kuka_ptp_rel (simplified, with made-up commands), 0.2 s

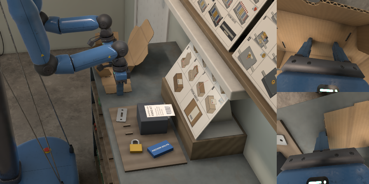R joints -10 4 94 -3 -99 11, 455 -164 12, 0 -5 -100, 3 100 -5, 0. L joints -16 2 97 -2 -92 15, 461 113 16, 13 0 -99, 2 100 0, 66. Torso joints 770. Base. Camera 160 -1668 1124, 20 79 -59, 97 -22 3

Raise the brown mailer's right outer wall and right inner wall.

R: PTP_REL {A1 -1.35, A2 0.26, A3 -0.21, A4 -0.02, A5 -0.12, A6 1.34}
L: PTP_REL {A1 0.08, A2 -0.05, A3 0.06, A4 0.04, A5 0.01, A6 -0.08}
L: GRIP(66.1)
